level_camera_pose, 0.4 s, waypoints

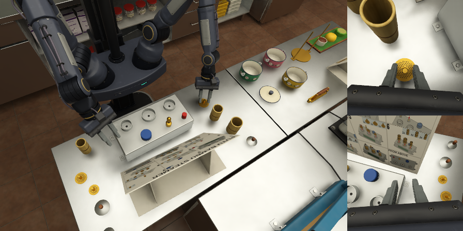R -180 720 318, 39 87 -32, -63 0 -78, 31. L 210 890 619, 1 91 -42, -100 0 -2, 33. Base. Camera 918, 5 86 51, 100 -6 0
R455680330539587468437500422031 L552722405501591458400500498033 B500500500

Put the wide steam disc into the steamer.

R455680329 L552722405501591458400500498000
